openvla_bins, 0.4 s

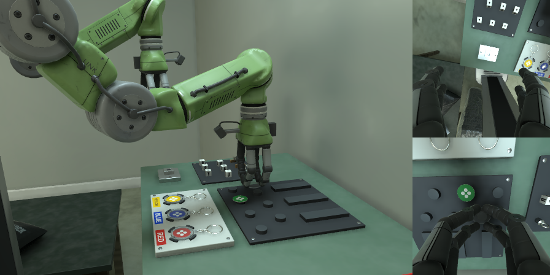R 111 100 746, 3 97 25, -21 -24 95, 1, tips 19 -8 146, 18 10 147, -18 11 146, -18 -10 147. L -140 -87 875, 3 97 25, 37 22 -90, 126, tips 18 74 147, 18 -74 147, -18 -74 147, -18 74 147. Base. Camera 319, -3 -97 -25

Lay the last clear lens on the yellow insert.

56 132 119 128 128 128 0 129 129 128 128 126 127 128 126 127 128 129 127 128 128 128 128 128 128 255 128 128 128 128 128 128 128 128 128 128 128 128 128 128 128
